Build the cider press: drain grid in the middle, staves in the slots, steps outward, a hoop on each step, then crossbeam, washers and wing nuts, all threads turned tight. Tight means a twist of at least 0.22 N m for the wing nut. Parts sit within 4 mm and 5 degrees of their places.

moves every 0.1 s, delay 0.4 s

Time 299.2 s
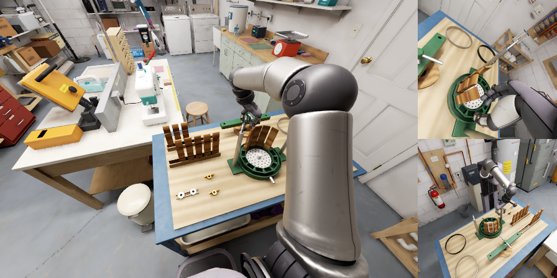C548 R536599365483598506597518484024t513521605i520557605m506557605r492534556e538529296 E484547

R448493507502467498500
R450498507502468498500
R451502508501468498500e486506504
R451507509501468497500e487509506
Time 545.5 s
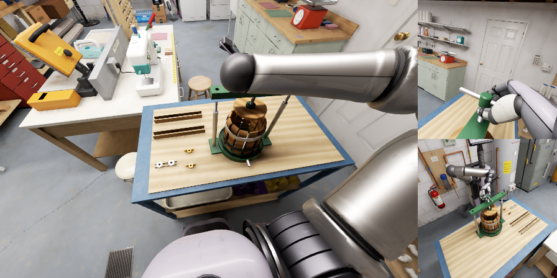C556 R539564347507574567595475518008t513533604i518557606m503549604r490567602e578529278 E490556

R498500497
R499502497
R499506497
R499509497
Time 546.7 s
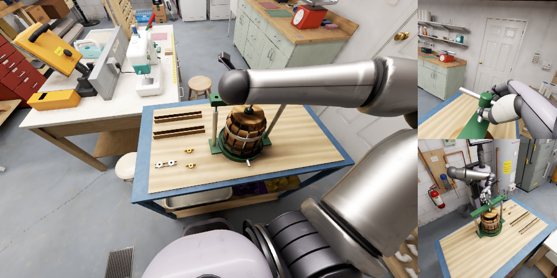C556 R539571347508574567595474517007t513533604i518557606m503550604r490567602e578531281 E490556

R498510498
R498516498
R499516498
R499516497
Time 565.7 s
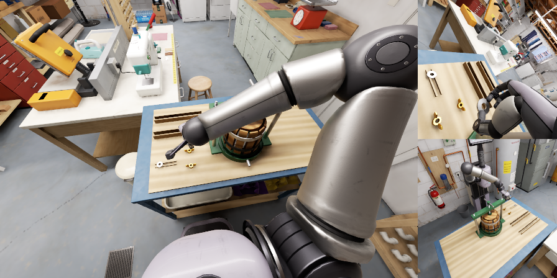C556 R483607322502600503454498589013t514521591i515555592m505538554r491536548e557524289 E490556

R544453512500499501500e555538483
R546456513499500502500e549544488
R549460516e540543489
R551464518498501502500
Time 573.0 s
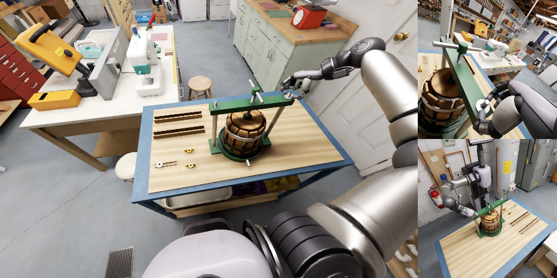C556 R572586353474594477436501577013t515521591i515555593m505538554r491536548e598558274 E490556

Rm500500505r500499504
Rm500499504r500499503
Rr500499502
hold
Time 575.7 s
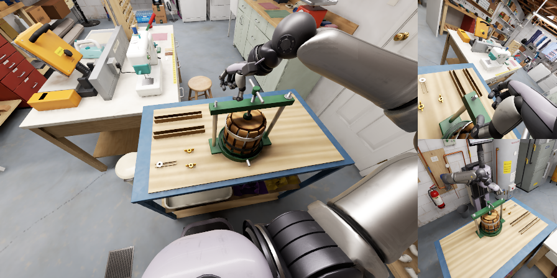C556 R509573334484598488447502585023t513514591i514564592m505536562r491534555e589541277 E490556

R451546485503502497500e451480524
R452547486502502497500e446486527
R452548487502502498500e442494528
R453548488502502498500e439500528
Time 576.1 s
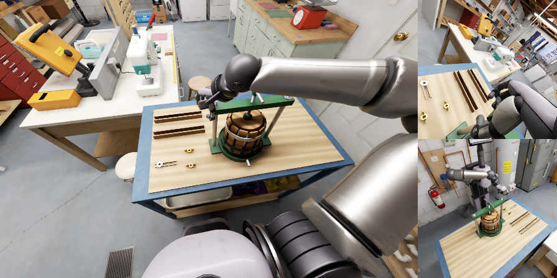C556 R489590328489599493449500586023t513514591i514564592m505536562r491534555e577532283 E490556

R453549488e438509528
R454550488501502499500e438516527
R455550489501502499500e438524525
R455551489501503498500e438529521
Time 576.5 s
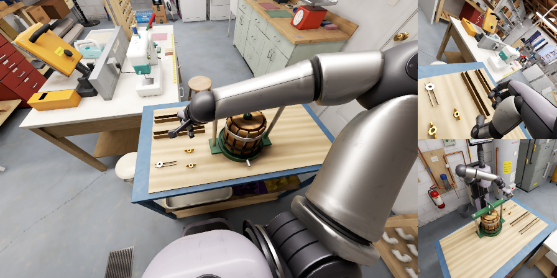C556 R475604324492600496451500587023t513514591i514564592m505536562r491534555e557528293 E490556

R456551489502503498500e439534516
R456552489502503497500e439538511
R459551490502503497500
R467546492502503497500
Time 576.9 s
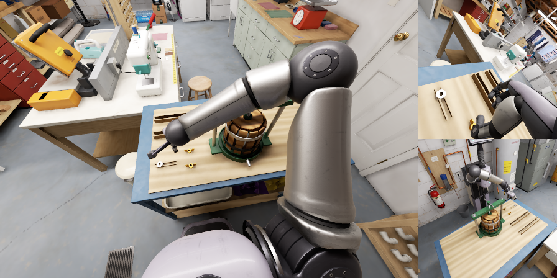C556 R460622321495600497453500588023t513514591i514564592m505536562r491534555e536535301 E490556

R478539494502503497500
R489524496
R496511498
hold
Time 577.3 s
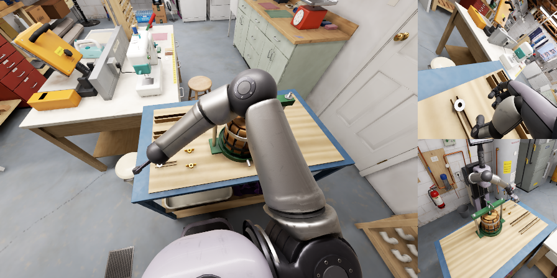C556 R446640317498600499456500590023t513514591i514564592m505536562r491534555e516549304 E490556

hold
hold
hold
hold
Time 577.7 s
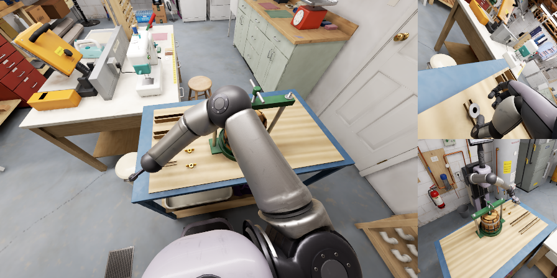C556 R443646317500600500458500591023t513514591i514564592m505536562r491534555e510553304 E490556

R501500500
hold
hold
R501500499
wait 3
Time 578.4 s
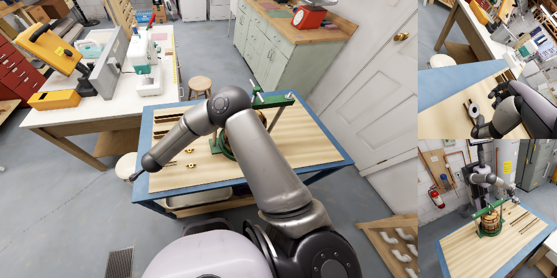C556 R443646317500600500458500591023t513514591i514564592m505536562r491534555e510553304 E490556

R500509499
R500518499
R500522498
R500519499
R500511499
hold
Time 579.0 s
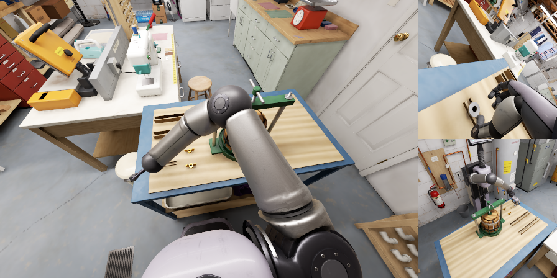C556 R443648317500600500458500591023t513514591i514564592m505536562r491534555e510555304 E490556

hold
hold
Rt501504500i500496500
Rt501505500i500495500
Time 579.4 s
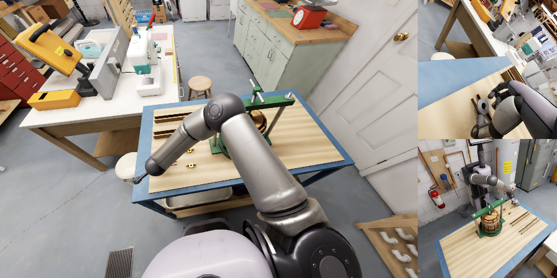C556 R443654316500600500458500591023t513514591i514564592m505536562r491534555e508559304 E490556

hold
Ri501495500
Ri500495500
Rt500502500i500495500
Rt500503500i500495500
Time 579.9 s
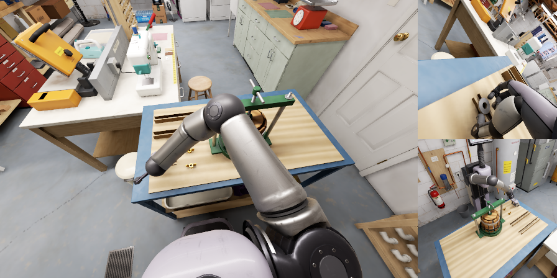C556 R443654316500600500458500591018t514517591i514560592m505536562r491534555e508559304 E490556

Ri500499500
Rt500501499i500498499
Rt501503498i501496498m500500498r500500498
Rm500500497
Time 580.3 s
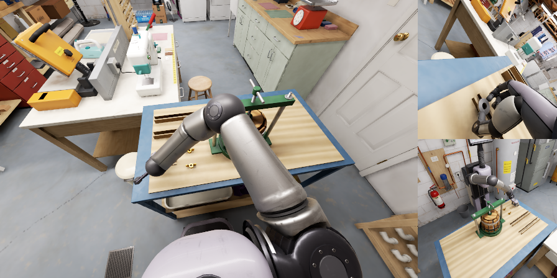C556 R443654316500600500458500591013t514520591i514555592m505536562r491534555e508559304 E490556

Rt501504499i501495498r500500497
Rt500503499m500500497
Rm500500497r500500498
Rr500500498
hold
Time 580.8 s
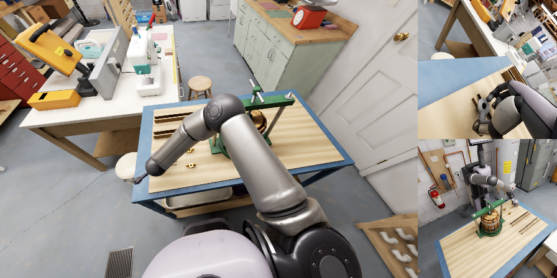C556 R443654316500600500458500591012t515521591i515555592m505536559r491534553e508559304 E490556

Rm500500498r500500498
R500499500
R499497500
R499493500t499503499m500501499r500501499
R500490499
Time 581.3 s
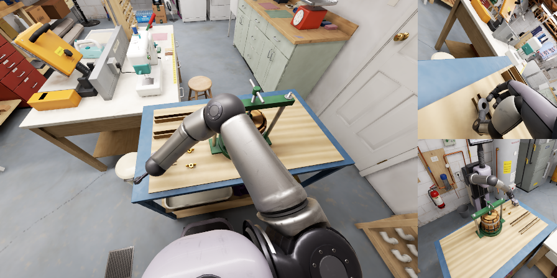C556 R443654316500600500458500591012t515521591i515555592m505536556r492534550e508559304 E490556

R500486499
R500485499
R500488499t500503498r500501499
Rt500503499i500497500
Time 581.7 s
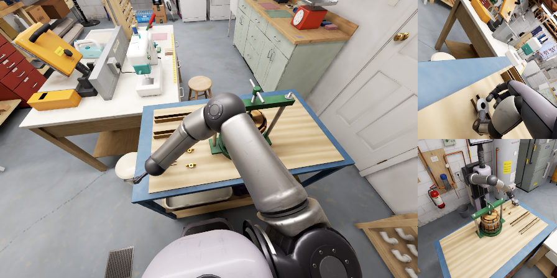C556 R443652316500600500458500591012t514521591i515555592m505537555r491535549e509557304 E490556

Rt501502501i500499502m500499508r500499507
Rt501503501i500497502
Rt500504501i500497501
Rt500504500i500495500r500500502
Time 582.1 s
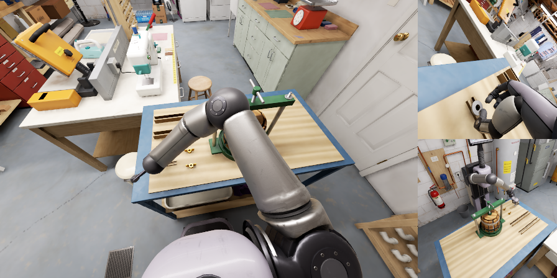C556 R443648316500600500458500591006t514525589i515550590m505537555r491535548e510554304 E490556

Rt500504500i501495500
Rt500504500i501495500
Rt500504500
R500498500t500504500
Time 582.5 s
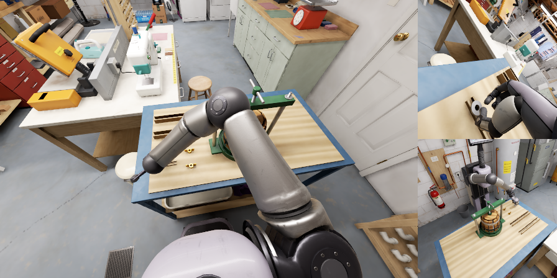C556 R443648316500600500458500591000t514528591i515547592m505536562r492534556e510554304 E490556

Rt500504500
Rt500505499
Rt500502498i500497498m500500499r500500499
R501497497500501501500t500501498i500498498
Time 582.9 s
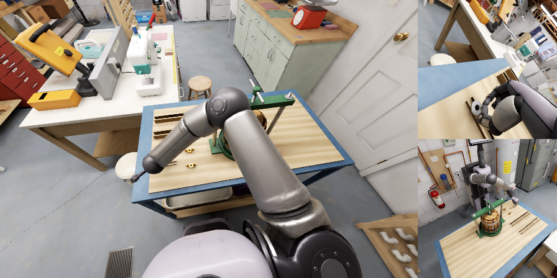C556 R443648316500600500458500591000t515532591i516543592m505536562r492534556e510554304 E490556

R505491492501504502500t500494500i499506499
R506485490501504502500t500485500i498517500m500500501
R502484497500501501500t499482501i497521500r500500501
R496490504499498499500t499485500
R494504507499497498500
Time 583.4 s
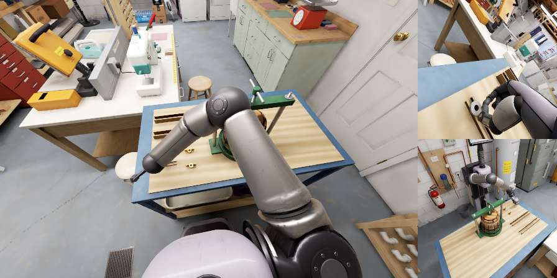C556 R444647316499600500458500591000t514533590i516543592m505536562r492534555e510553304 E490556

R495513505500498498500
Ri500501500
R499506500
hold
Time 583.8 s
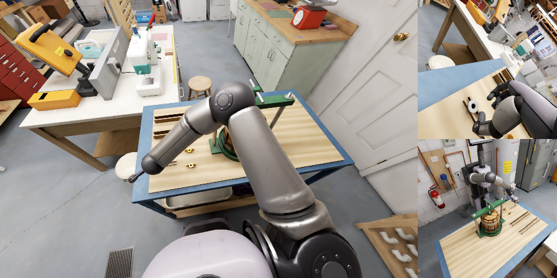C556 R444643316499600500459500591021t513516591i513563592m505536563r492534555e511551304 E490556

hold
hold
R500509500
R500518500
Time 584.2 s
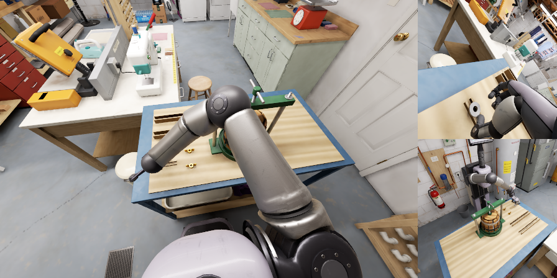C556 R443647316500600500458500591023t513514591i513564591m505536563r492534556e510553304 E490556

R500523500
R500519500
R500512499
hold
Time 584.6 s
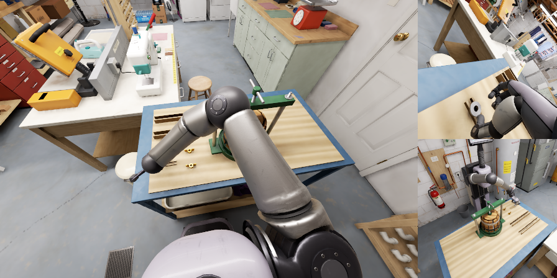C556 R443649317500600500458500591023t513514591i513564591m505536563r492534556e509555304 E490556

hold
hold
Rt500504500i500496500
Rt501505500i501495500
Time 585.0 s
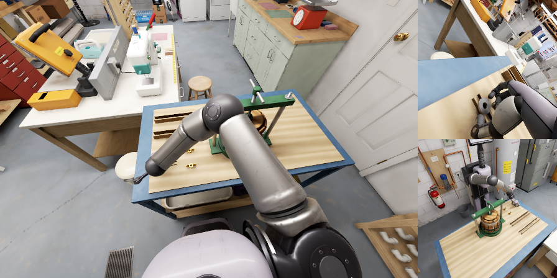C556 R443655317500600500458500591024t513514591i513564591m505536563r492534556e508559304 E490556

hold
Ri501495500
Ri500495500
Rt500502500i500495500
Rt500503500i500495500
